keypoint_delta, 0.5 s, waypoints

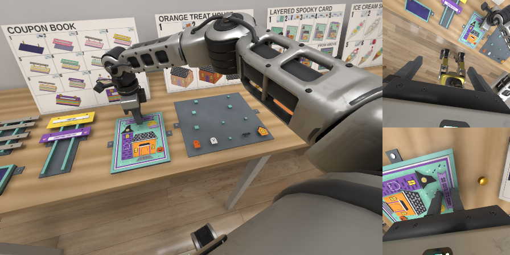R -191 390 394, 0 100 0, -25 0 97, 23. L -306 -47 127, 0 100 0, 89 0 46, 110. Base. Head -27 48. Camera 406, 0 75 67, 100 0 0

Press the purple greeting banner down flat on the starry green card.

R500491501501499495499499504 L500500500 B500500500
